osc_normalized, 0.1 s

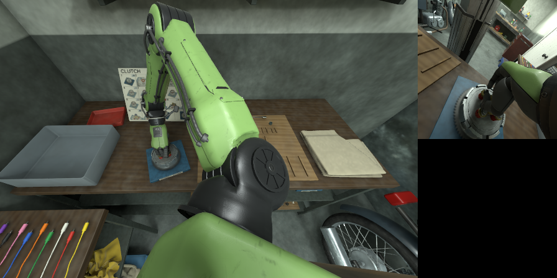R 390 -304 96, -3 4 -100, -52 85 5, 5, tips 18 33 106, 18 61 108, 6 44 74, -10 40 66. Base. Head -66 52. Camera 81 -69 632, 25 -56 -79, -91 -41 0

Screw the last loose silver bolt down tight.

[0.000, 0.000, 0.000, 0.000, 0.000, 0.000, 0.92, -0.001, 0.010, 0.004, 0.004, -0.015, 0.000, 0.000, 0.000, 0.000, 0.000, 0.000, 0.000, 0.000, 0.000, 0.000, 0.000, 0.000]
